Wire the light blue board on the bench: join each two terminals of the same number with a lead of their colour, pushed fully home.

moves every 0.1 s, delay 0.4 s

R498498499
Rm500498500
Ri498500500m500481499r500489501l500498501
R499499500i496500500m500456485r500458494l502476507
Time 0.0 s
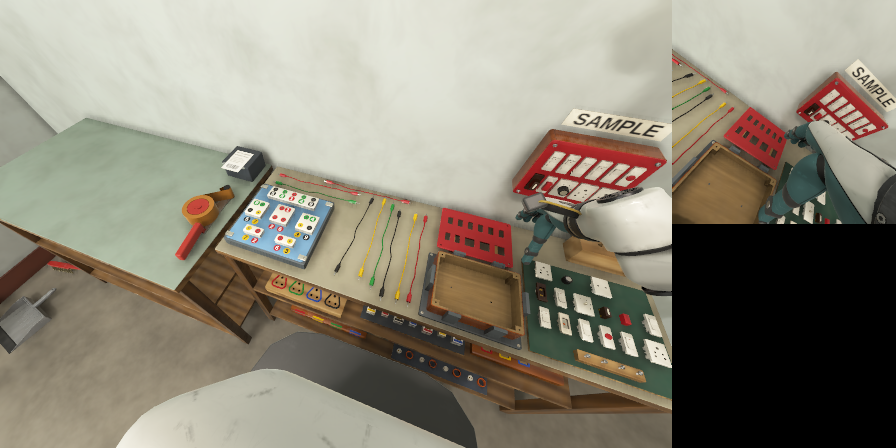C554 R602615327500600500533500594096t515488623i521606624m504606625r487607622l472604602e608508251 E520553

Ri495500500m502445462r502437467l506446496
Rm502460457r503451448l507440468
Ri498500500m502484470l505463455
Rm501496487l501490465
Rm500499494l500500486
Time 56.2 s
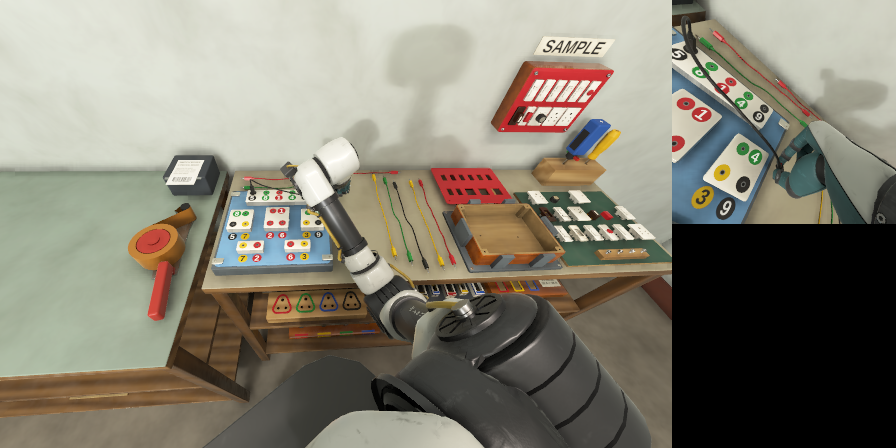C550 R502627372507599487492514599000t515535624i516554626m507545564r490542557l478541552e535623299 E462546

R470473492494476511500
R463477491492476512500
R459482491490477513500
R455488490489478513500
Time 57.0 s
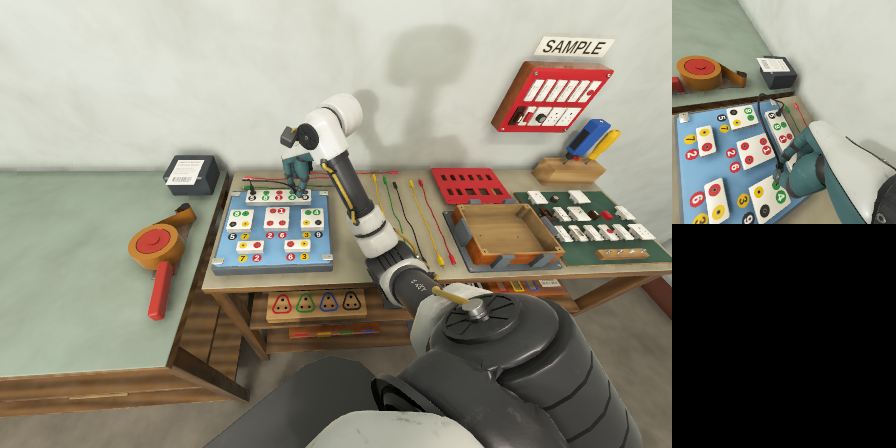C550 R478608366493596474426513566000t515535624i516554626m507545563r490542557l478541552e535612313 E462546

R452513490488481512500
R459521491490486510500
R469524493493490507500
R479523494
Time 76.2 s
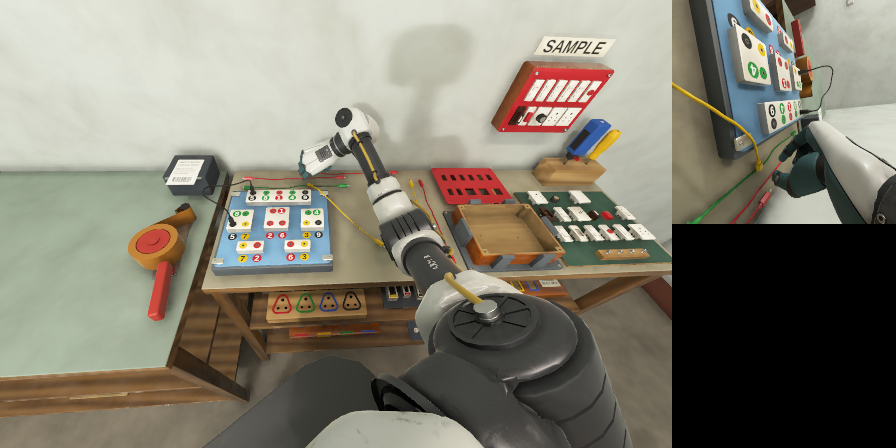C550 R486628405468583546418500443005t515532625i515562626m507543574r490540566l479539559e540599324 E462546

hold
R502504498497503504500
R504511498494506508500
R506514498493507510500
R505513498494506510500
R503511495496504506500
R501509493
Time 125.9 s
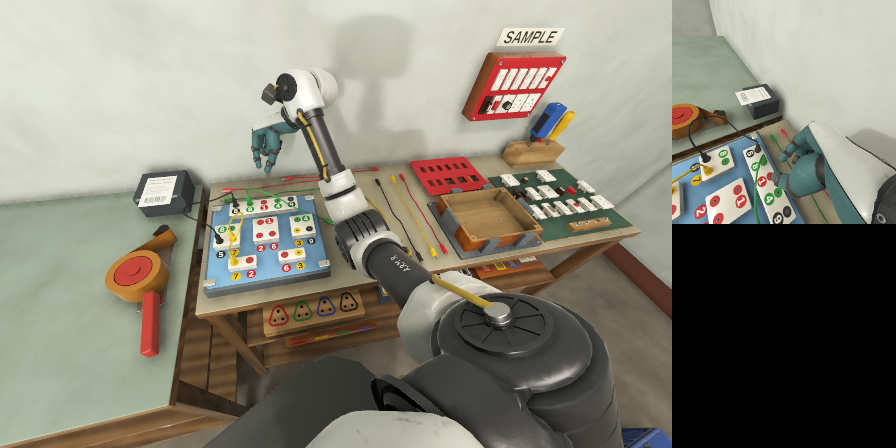C550 R461599378479591465423507563006t515532625i515561626m506544575r490540566l479539559e518598322 E462546

R544502483512524492500
R542509484510525492500
R540519486508525492500
R533531489504525491500
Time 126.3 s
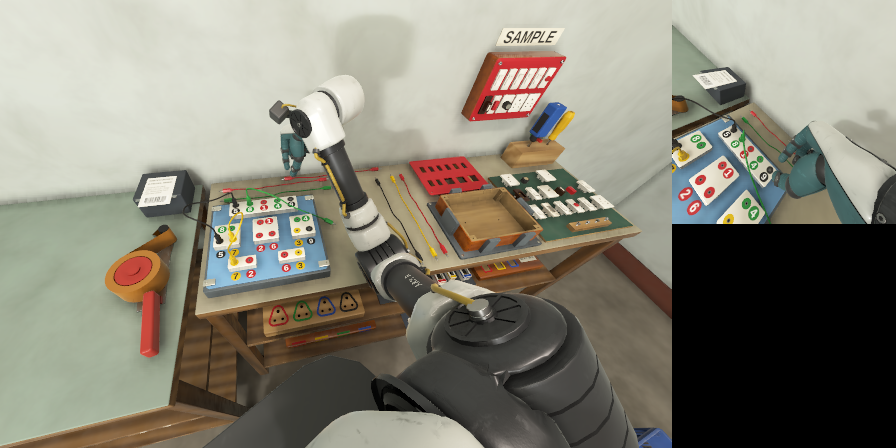C550 R479597373482598490449500586006t515532625i515561626m506544575r490540566l479539559e530609316 E462546

R526539491499526490500
R518543494495524489500
R513542496492520489500
R510537498493513492500
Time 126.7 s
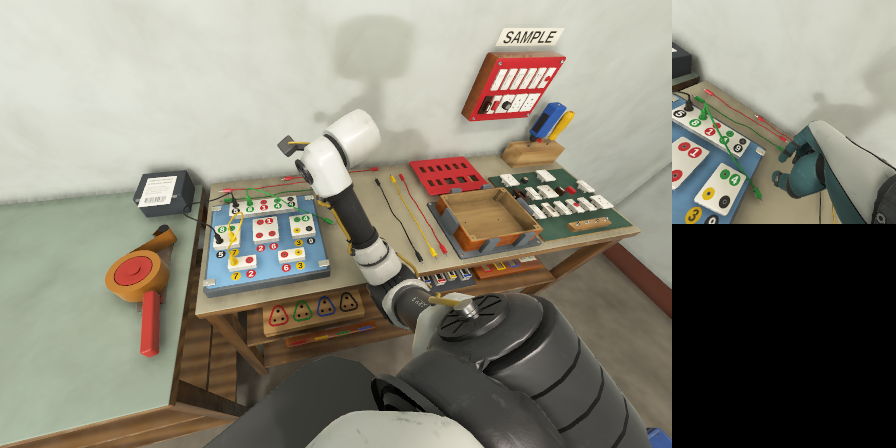C550 R497603368492599508482490598006t515532625i515561626m506544575r490540566l479539559e536619305 E462546

R508529498496506496500
R506518497498502498500
hold
hold
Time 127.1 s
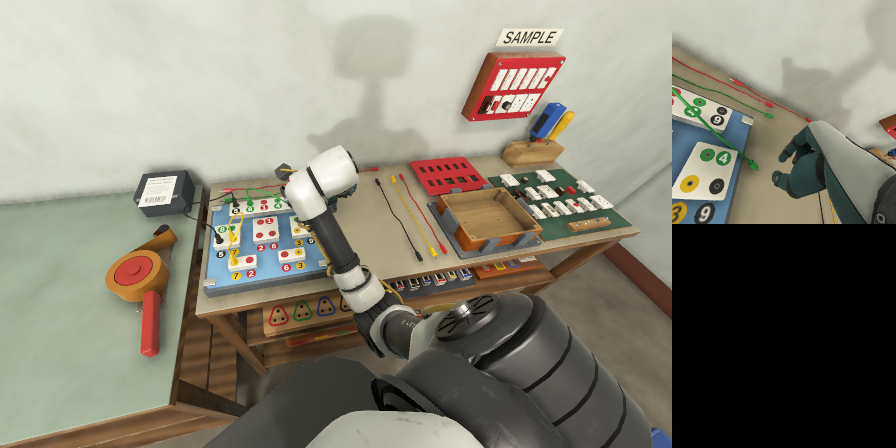C550 R505620366507600501513498599006t515532625i515561626m506544575r490540566l479539559e530626292 E462546

hold
hold
hold
hold
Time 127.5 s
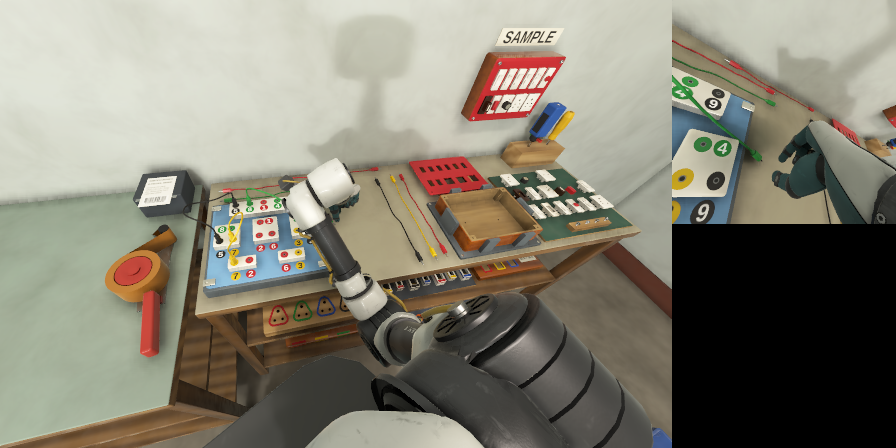C550 R507627365510600498516500599006t515532625i515561626m506544575r490540566l479539559e531628288 E462546

R495503502501498501500
R490508505501495502500
R487510506500493502500
R487509506500493501500
R488509506501493501500
R489510505501494502500
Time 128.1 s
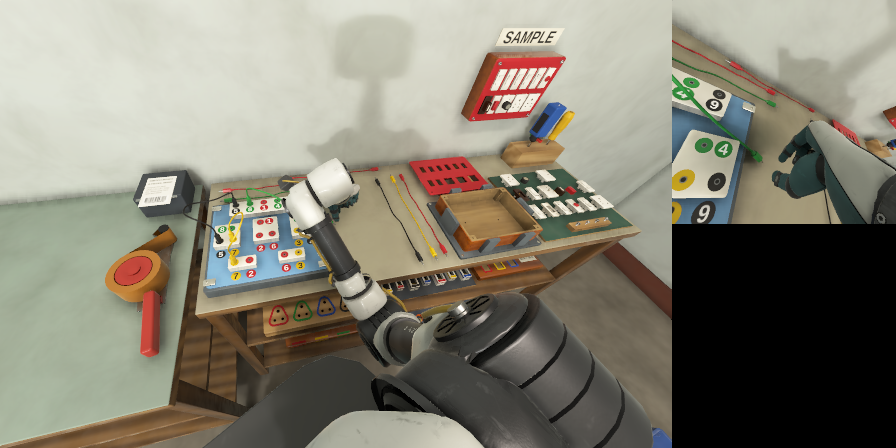C550 R507628366509600499515500599006t515532625i515561626m506544575r490540566l479539559e531628288 E462546

R491510502
R493508500
R495505499500499500500
R497502499
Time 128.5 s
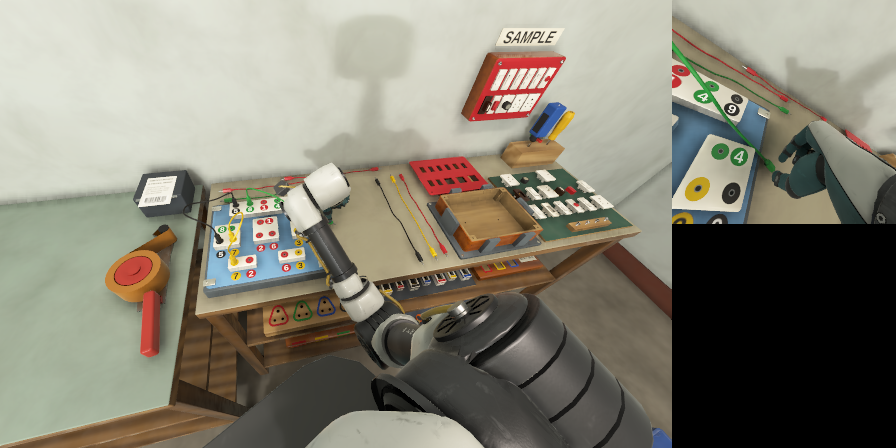C550 R501632369507600500505500600006t515532625i515561626m506544575r490540566l479539559e530628287 E462546

R499500499
hold
hold
Rt501506500i501494500
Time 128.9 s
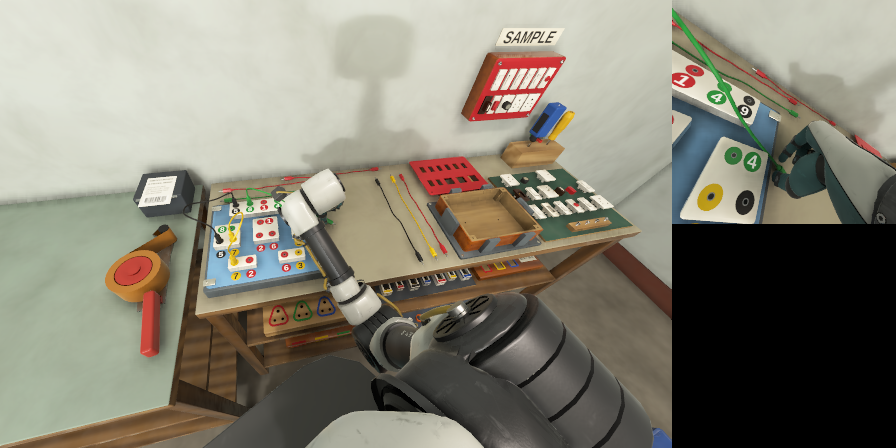C550 R498637370506600500502500600006t515532625i515561626m506544575r490540566l479539559e529629286 E462546

hold
Rt500506500i501493500
Rt500506499i501494499
Rt500503499i500496499m500500499
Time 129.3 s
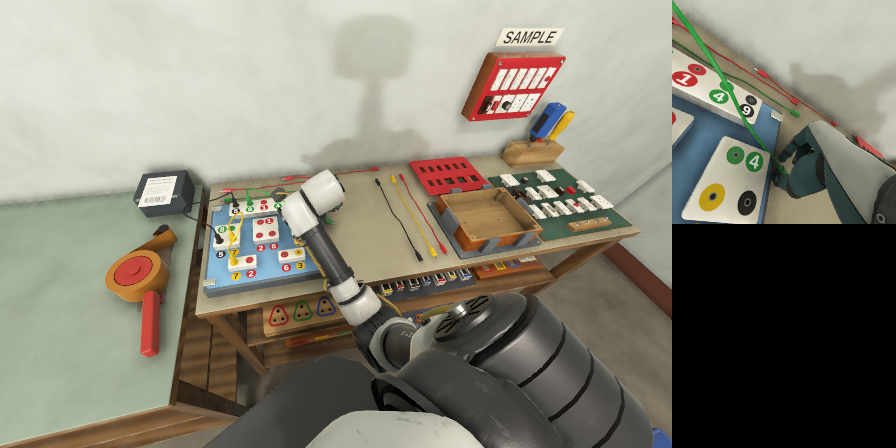C550 R498637370506600500501500600006t515532625i515561626m506544575r490540566l479539559e529629286 E462546

Rt501507498i501493498m501500497r500501498l500501499
Rr500500497l501501498
Rm500500497r500500497l501501498
R499497499t500506498m500500497r500500497l500500498
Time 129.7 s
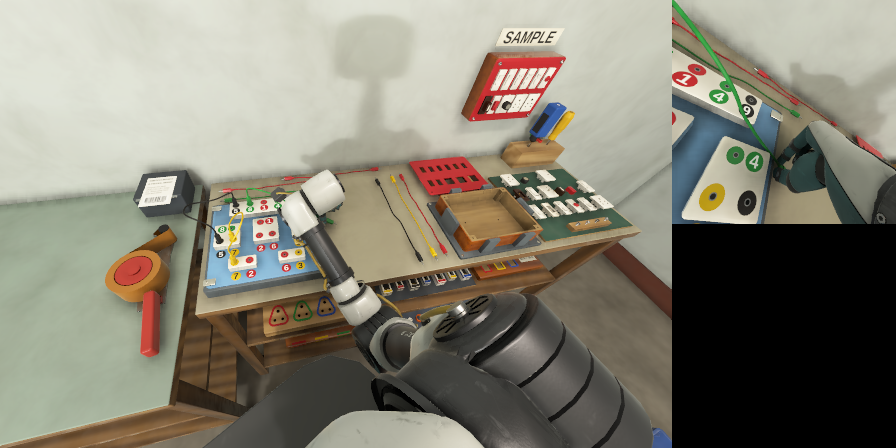C550 R498637370506600500501500600000t515537625i516555626m506544575r490540566l479539559e529629286 E462546

R499495499
R499491499
R500486498i501493498m500500499r500501499l500501499
R500483498
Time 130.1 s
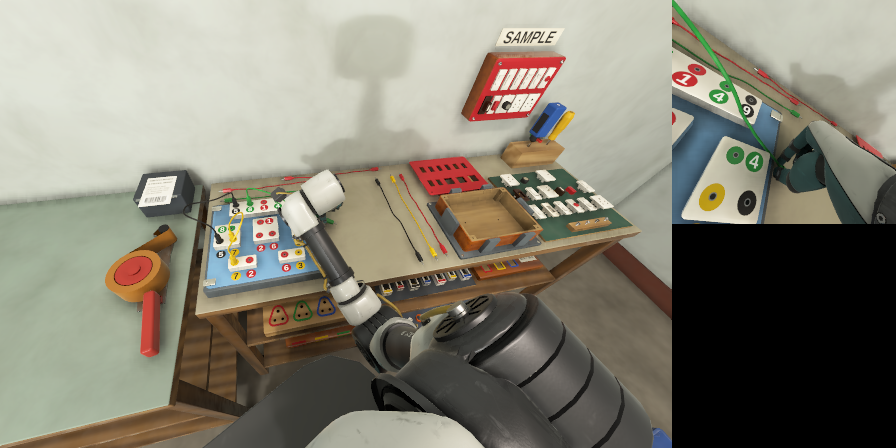C550 R498637370506600500501500600000t515538625i516555626m506544572r490540563l479540557e529629286 E462546

R500488499
hold
R500498499t501507498m500500499r500500499l501500499
hold
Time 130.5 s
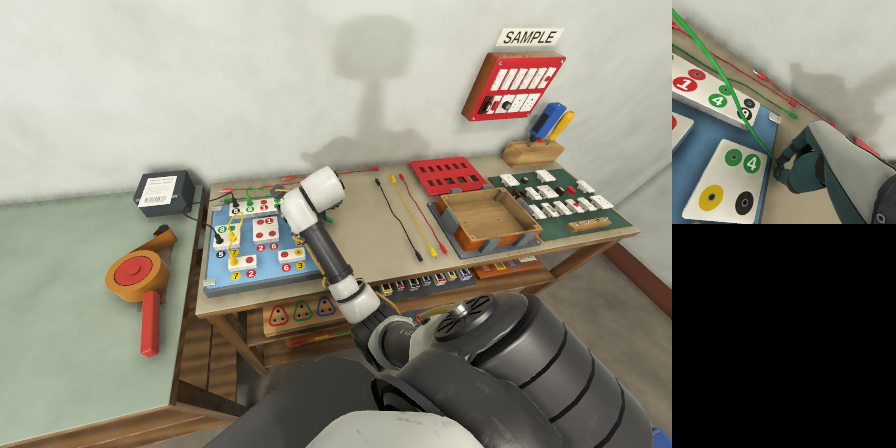C550 R498634370506600500501500600000t515538625i516555626m506544569r490541561l478540556e528628287 E462546

R499496499t501508498i501492497m500500499
R496489498499497501500m500500499r500501499
R493480497498493502500t501509498i501492497m500500498l500500499
R491473497495487504500r499501499
R490471498493480506500r499500499
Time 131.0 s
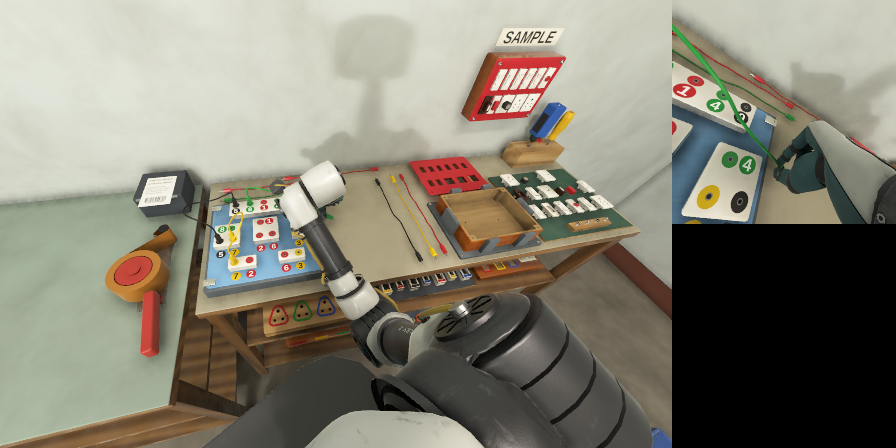C550 R498632370506600500501500600000t515537625i516554626m506544568r490541560l479540555e528628288 E462546

R490472498492477507500m500500499
R491474498491477507500
R490475498491478507500
R489474497490478508500
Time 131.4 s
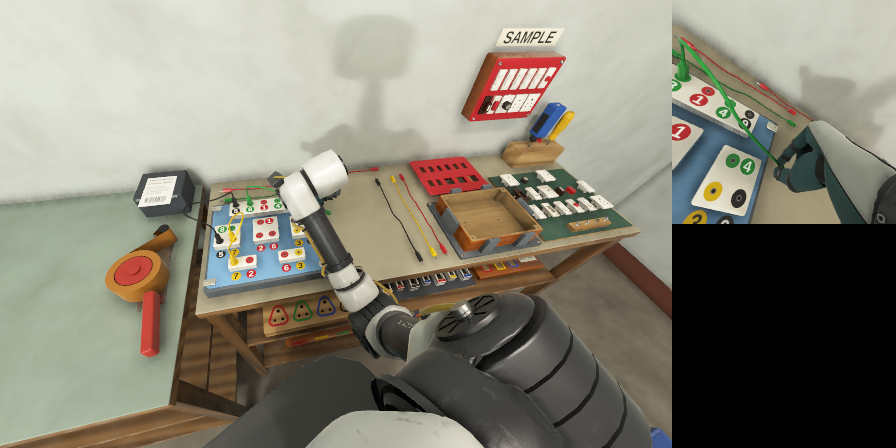C550 R496627369504600498494502600000t515538625i516554626m506544567r490542559l479540554e528626293 E462546

R486472496489479510500
R481470495487480512500
R473470493486481514500
R465472491486483516500
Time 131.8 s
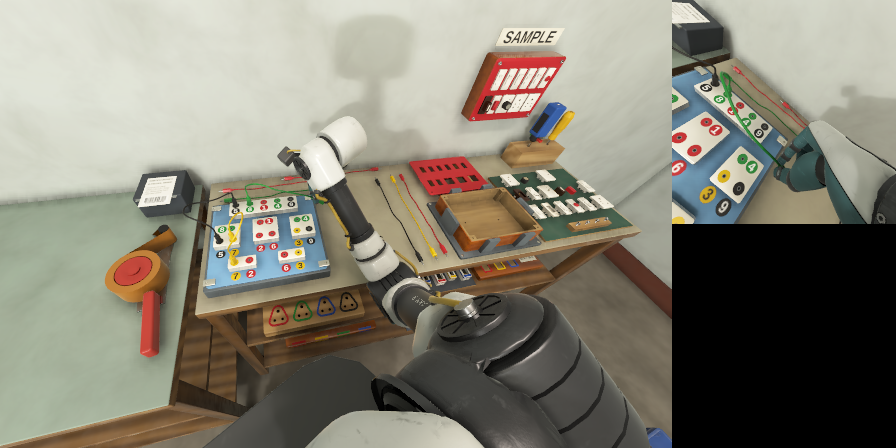C550 R491615368497599485459513590000t515538625i516555626m506544565r490542559l478540553e538618307 E462546

R455479489485485518500
R448487487485486519500
R444497486485487519500
R443505486485488518500
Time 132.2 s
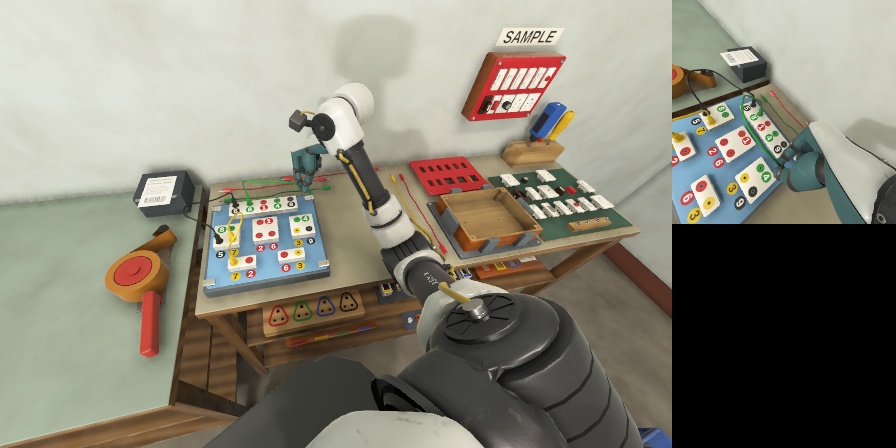C550 R483603366489593465432519571000t515538625i516555626m506544565r490542559l478540553e542607318 E462546

R449518487486490517500
R457529488487492515500
R469535491490495511500
R479534494494497507500
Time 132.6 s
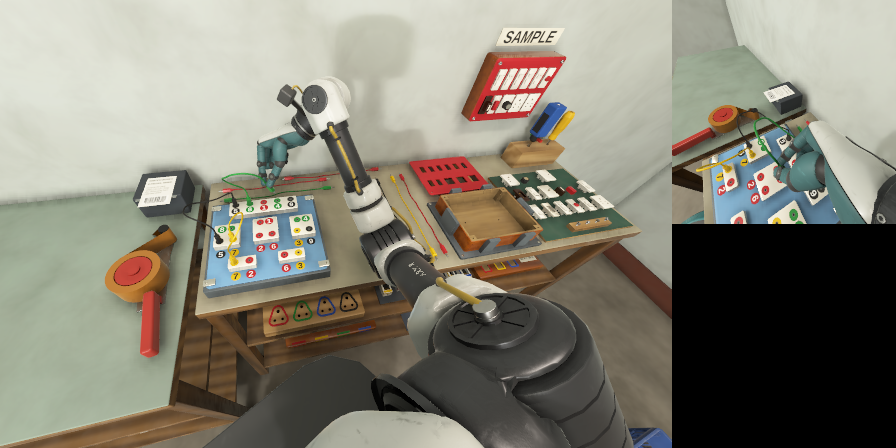C550 R462598360477579443415512551000t515538625i516555626m506544565r490542559l478540553e529604321 E462546

R486528495497499504500
R489520496
R494511497
hold
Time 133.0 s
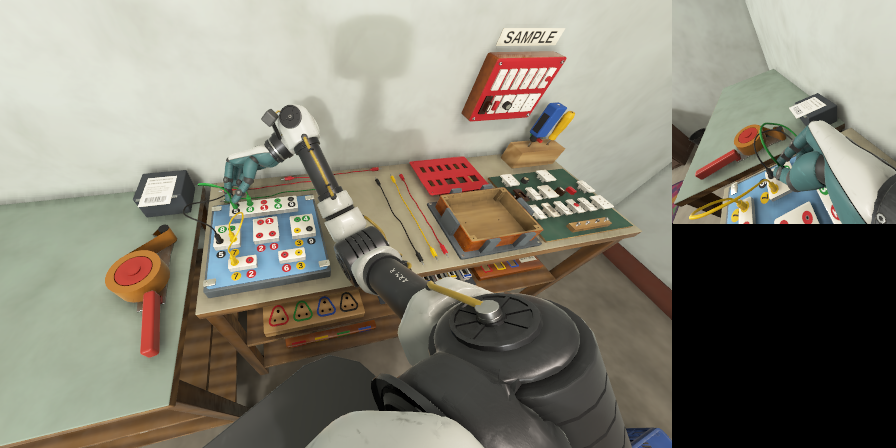C550 R444607355471561426408502538000t515538625i516555626m506544565r490542559l478540553e518606317 E462546

hold
hold
hold
hold
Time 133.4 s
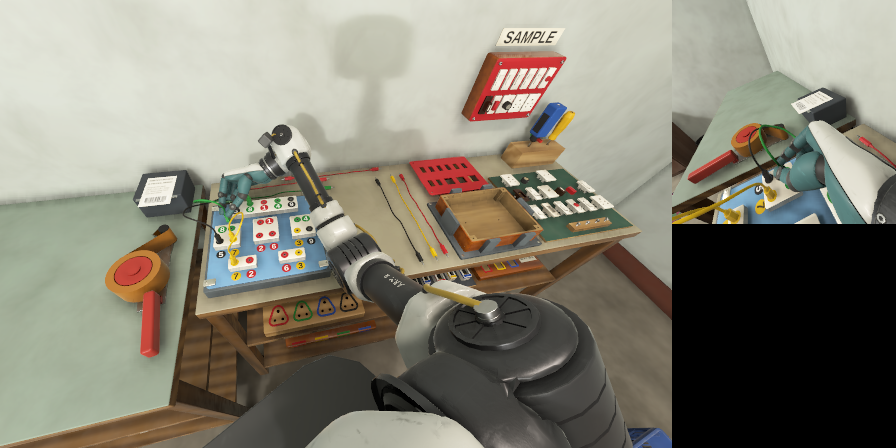C550 R439617354469557424407500537000t515538625i516555626m506544565r490542559l478540553e515607314 E462546

R500501499496500499500
R500504499493500498500
R500505499494500499500
R500505498
R501505499
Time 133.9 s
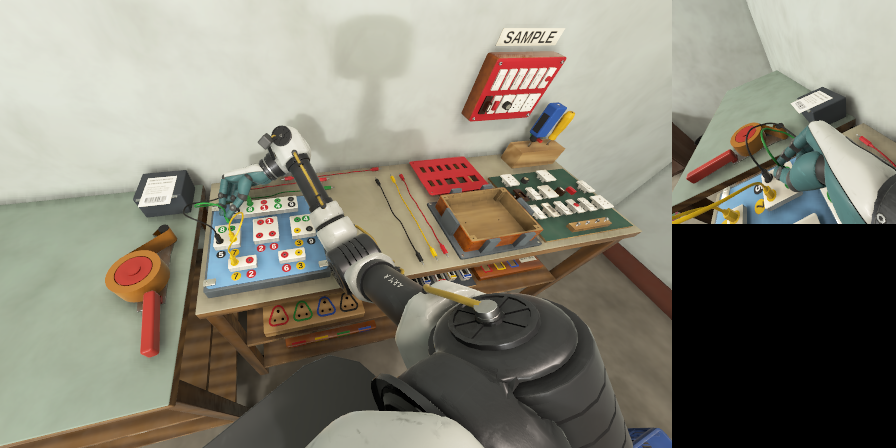C550 R439617354469558424407500537000t515538625i516555626m506544565r490542559l478540553e515608314 E462546

R501505499
hold
hold
hold
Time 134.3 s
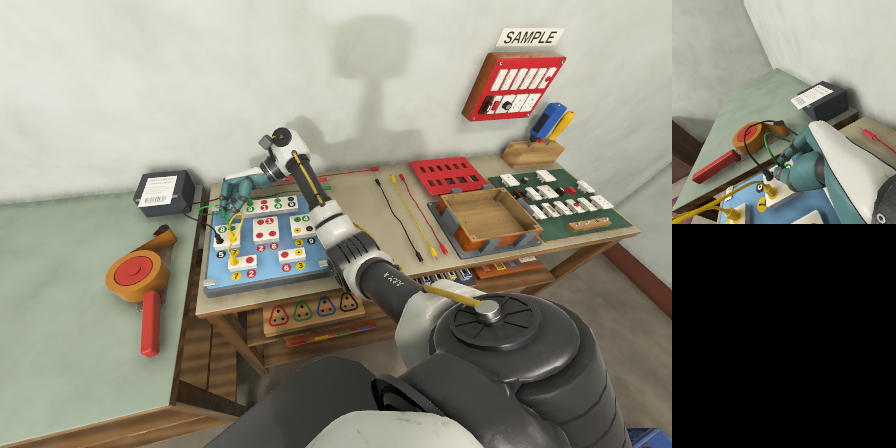C550 R439619354470553420407504537000t515538625i516555626m506544565r490542559l478540553e515607315 E462546

hold
R500504499t501511496i502488496m500500499r500501499l500501499
R500508499t501512496i502487496r500501498l500501498
R501508499m500501498r500501498
R502509500r500501498
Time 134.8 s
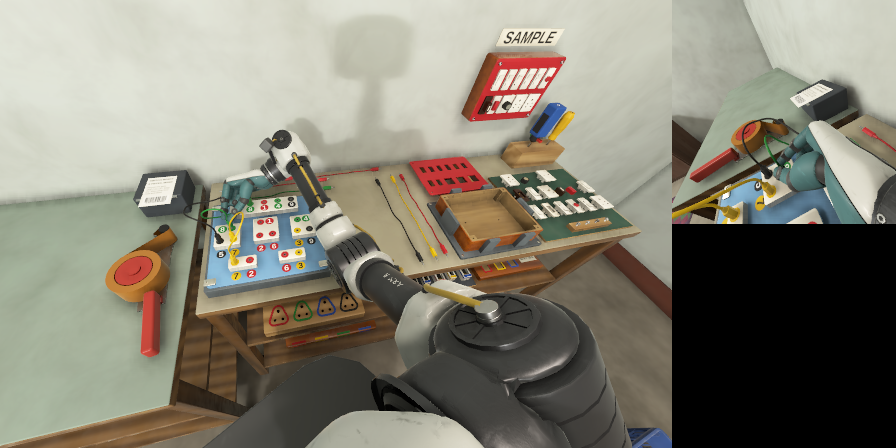C550 R439621354470553420407504537000t515538625i516555626m506544565r490542559l478540553e515607315 E462546

R501509500
R502509500
R502510500
R503511500
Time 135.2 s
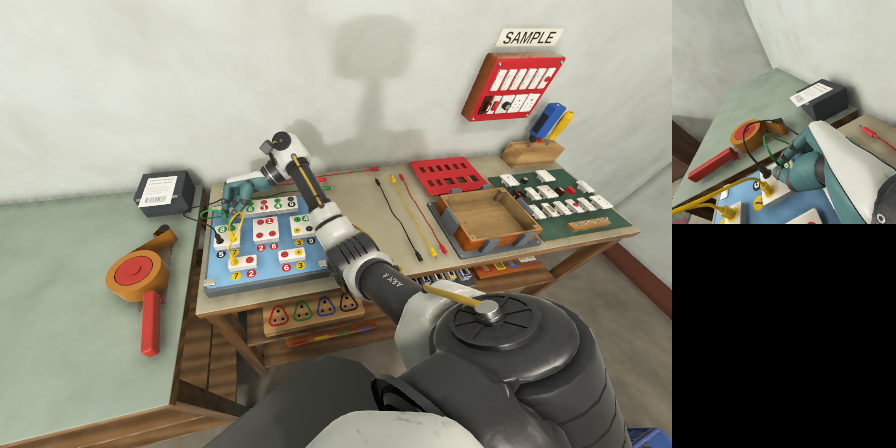C550 R439622354470553421407503537000t516538625i516554626m506545564r490543557l478541552e514607315 E462546

R503512500
R503513500
R503513500
hold
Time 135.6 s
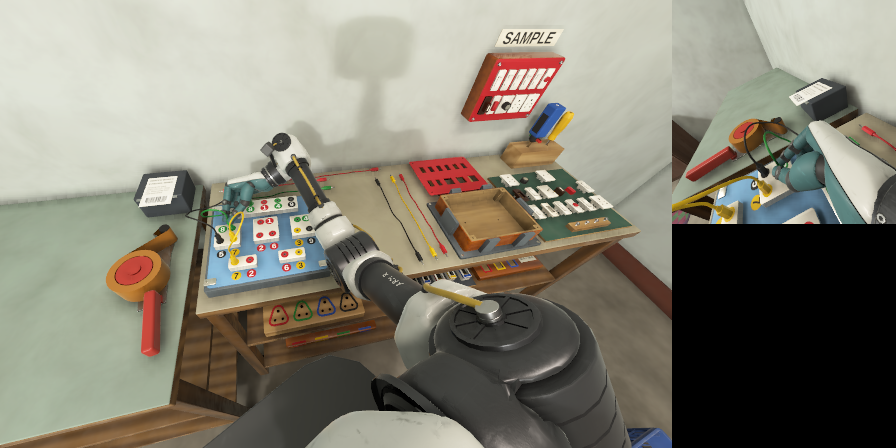C550 R439623355470553421407503537000t517538625i516554626m506545563r490543556l478541551e514607315 E462546

hold
hold
R502506499
R502503499
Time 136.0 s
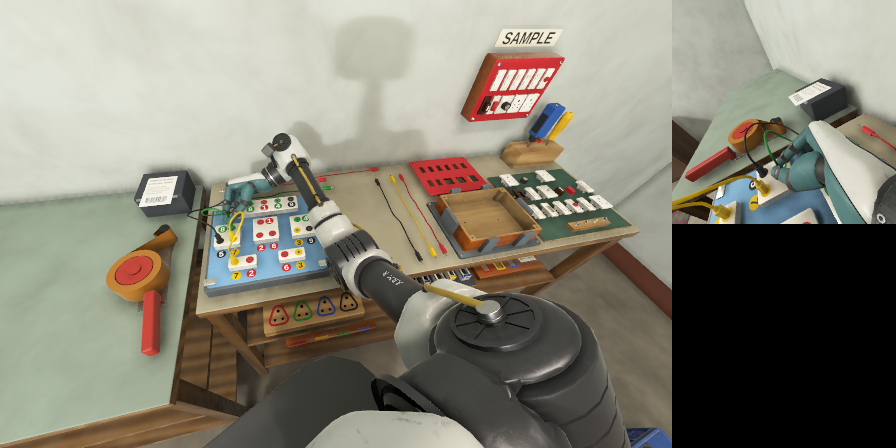C550 R439624356470553421407502537000t518537625i516553626m506545563r490543556l478541551e513606316 E462546

R501501499
R501499499t498512496i502489496
R500498499i502490496
Rt499511497i502490497
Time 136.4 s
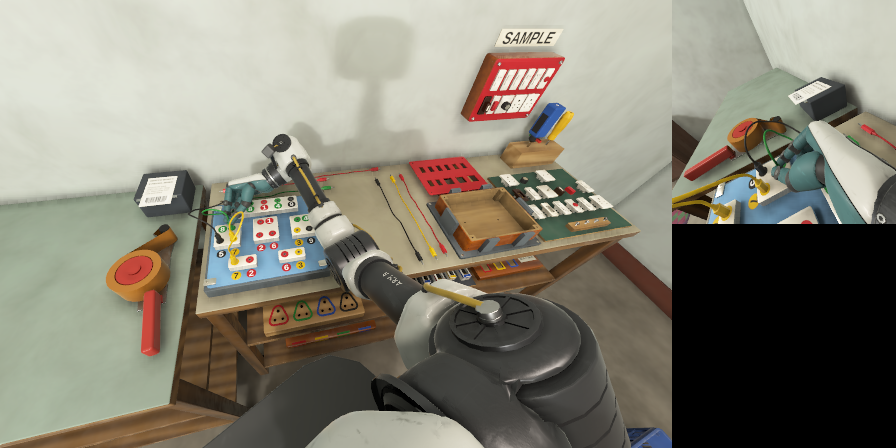C550 R439624355470553421407502537000t518537625i516554626m506545563r490543556l478541551e514606316 E462546

Rt499507498i501494498m500499502r500499502l500500501
Rt499501499i500502499m500498507r500499503l500499503
Rt499496499i499507499m500499507r500498508l500498504
Rt499496499i499508499m500500507r500498507l500499504
